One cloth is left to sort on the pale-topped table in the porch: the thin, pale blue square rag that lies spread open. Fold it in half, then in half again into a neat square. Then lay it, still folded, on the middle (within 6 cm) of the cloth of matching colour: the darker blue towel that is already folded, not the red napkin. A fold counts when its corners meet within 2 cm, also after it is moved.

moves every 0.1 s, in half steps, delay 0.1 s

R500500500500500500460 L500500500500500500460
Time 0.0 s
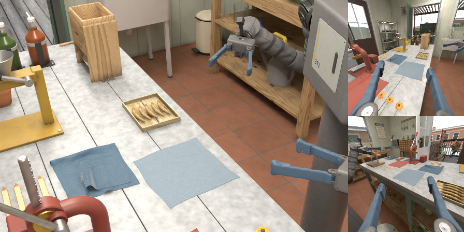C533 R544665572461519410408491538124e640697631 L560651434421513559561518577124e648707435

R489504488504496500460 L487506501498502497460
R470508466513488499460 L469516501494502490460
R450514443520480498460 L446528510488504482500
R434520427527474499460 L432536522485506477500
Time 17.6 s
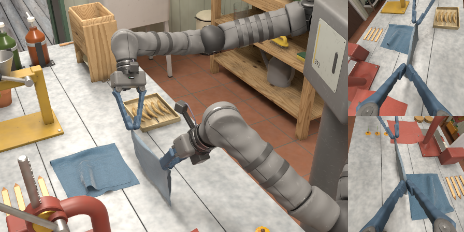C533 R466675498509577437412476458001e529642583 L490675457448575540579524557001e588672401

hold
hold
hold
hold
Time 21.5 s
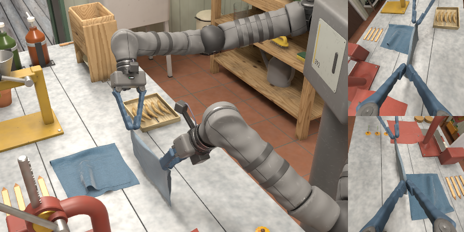C533 R466675498509577437412476458001e529642583 L490675457448575540579524557001e588672401

R524490514503500496500 L524490514503500496500
R551480529505500493500 L551480529504500491500
R579474547508500489500e509524573 L578474546507500487500
R594474558509500483500e513526580 L595476555509500483500
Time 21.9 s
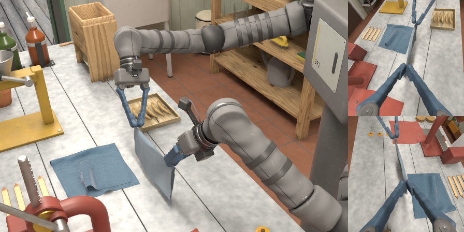C533 R472673501510578439412479458001e530644589 L496673461450576542579520558001e588671400

R607484564512498480500 L606484562510500481500
R614490569512498477500 L614490569513500479500e514512501
R621498572513498474500 L619496573514502476500e515518506
R623500573513498474500 L621500572514502476500e513522511
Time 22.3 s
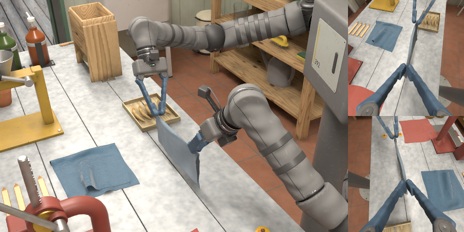C533 R490670512519580443410491457001e533649603 L514671472458578547580508559001e591672399

R620502571513498474500 L617500570514502476500e510522513
R610500567514498476500 L609502565512502477500e508522514
R600504561512498477500 L599504559512502480500e507524517
R587508554512498480500 L588508552510500481500
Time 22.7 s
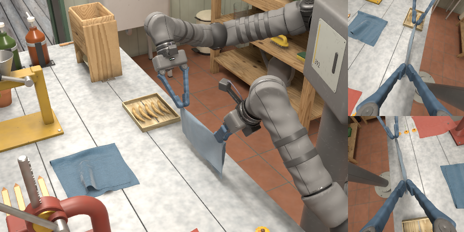C533 R508671522529581449410505457001e537652614 L532671482468579552581495558001e593676401

R570514543507500484500 L569514542508500486500
R548520528506500490500 L548522528506500490500
R517534509 L514534508
R485546490 L483546489
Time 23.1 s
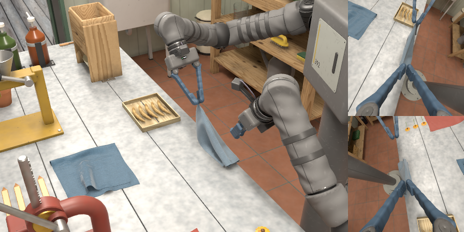C533 R517674528534581452410513457001e541655620 L541674487472579555580487558001e596680403

R455550472501500497500 L455552472
R435552461e480504443 L436552460e521512500
R420552451e473496428 L421550453e510508501
R411554447501500502500e470492418 L411552447500500500500e502504503
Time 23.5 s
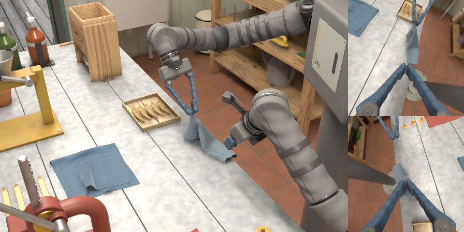C533 R508682522536580452411515457001e538655612 L532682482473579556580486558001e599682403

R411560447 L411560447e500504504
R414568449 L416568448e499508507
R425576455 L425576452e501512511
R435580461 L434580459e503516514
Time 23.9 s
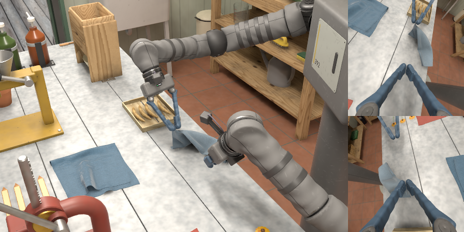C533 R494692514537580453411515457001e534653598 L518692474474579556581486557001e599683404

R445578467 L448578467
R456570474 L459570475
R472550483 L472548483
L486526492
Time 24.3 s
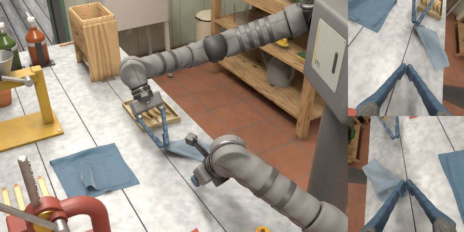C533 R487704510536580453411514457001e532653587 L511704469474579556581486558001e600685406

hold
hold
hold
L500500500
hold
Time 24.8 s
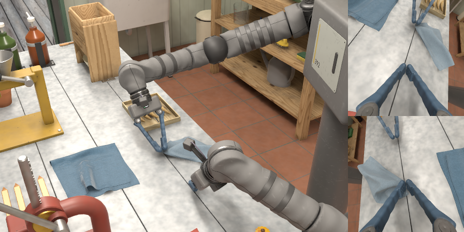C533 R486705509535581453411514457001e533653587 L510705469473579556580486558001e600685406

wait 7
L508480514497492499536
L517460530495482498500
L526444550491472500500e486490496
L533444564490464499500e475478489
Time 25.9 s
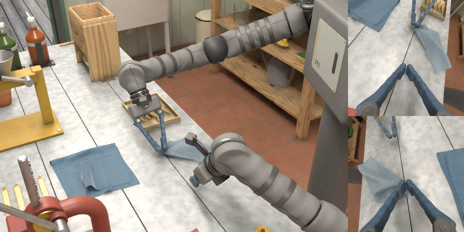C533 R486705509535581453411514457001e533653587 L512700473469580551575488564022e599685406

L541458573487460498500e467468486
L545476576487460498500e457464489
L544492574490462499500e450462493
L540502572493466499500e438438484
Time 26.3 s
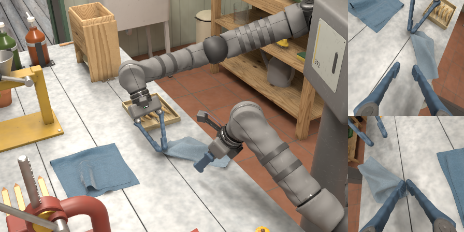C533 R486705509535581453411514457001e533653586 L519695485460584537559493580037e593679404

L538510568493470499500e420400471
L534518561495474498500e403364469
L532524549495478498500e405356477
L521522525496484497500e433392487
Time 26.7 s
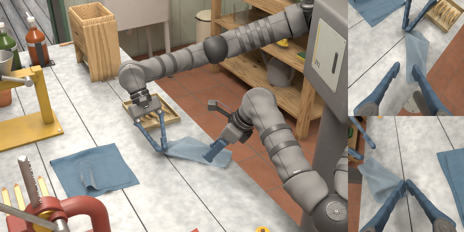C533 R486705509535581453411514457001e533653586 L524697496454585527546497589037e578661401

hold
hold
hold
hold
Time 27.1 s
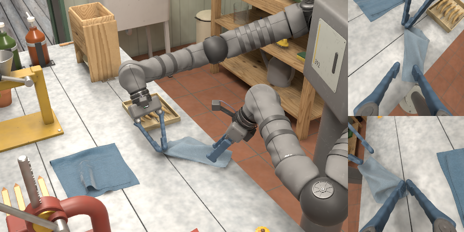C533 R486705509535581453411514457001e533653586 L526699497454585525543497590037e574654400

L501514506500500500489e493486499
L504528511e484472500
L504538511e484466500
L503540505e485464497
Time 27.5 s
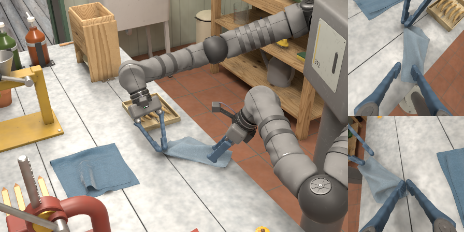C533 R486705509535581453411514457001e533653587 L526702498454585524543497590026e572651400

L501538502e487466498
L501532502e487466498
L500522500e490476499
L500512500e495486498
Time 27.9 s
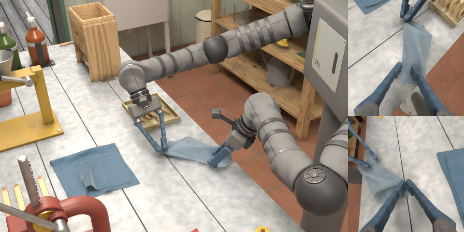C533 R486705509535581453411514457001e533653587 L526707498454585525543497590026e570646400

hold
hold
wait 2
L500506500499500498487
hold
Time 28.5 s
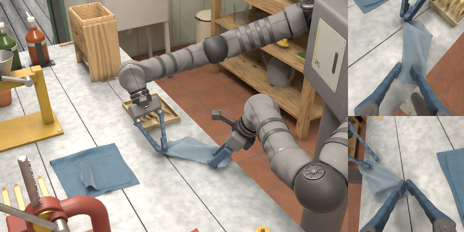C533 R486705509535581453411514457001e533653587 L526708498454585525543496590026e570645400

L500504500
hold
hold
hold
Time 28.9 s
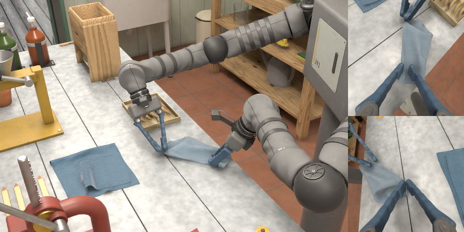C533 R486705509535581453411514457001e533653587 L526708498455586525543496590013e569645400

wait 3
L500504500500500500494
L500506500500500500494
L499506498500500500494
hold
L500504500500500500495
